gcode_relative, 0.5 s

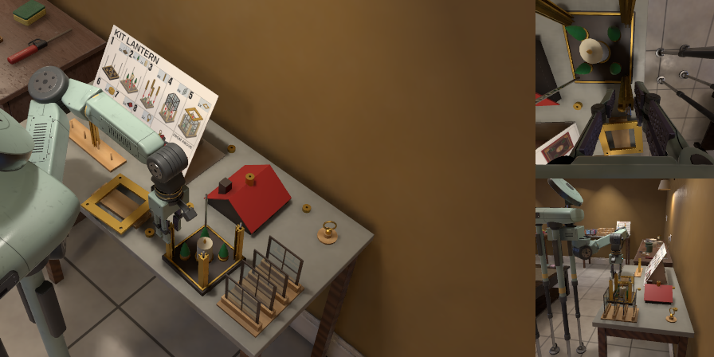R 481 -160 129, 0 0 -100, -98 19 0, 30. Base. Camera -303 -812 1504, 59 30 -75, 54 -84 8

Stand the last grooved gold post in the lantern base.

G91 G1 X0.0 Y0.0 Z27.4 A0.0 B0.0 C0.0 S30.3
